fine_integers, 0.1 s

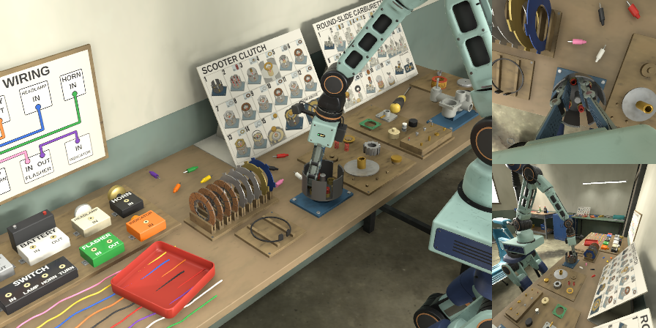R 464 35 888, 17 6 -98, 33 -94 0, 19. Base. Camera -227 1211 1778, 52 -67 -53, -80 -60 -2
46360,3460,88800,-30535,-5206,-2723,1912,0,0,0

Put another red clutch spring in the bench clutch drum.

46379,3457,88917,-30540,-5214,-2703,2741,-11,-16,0
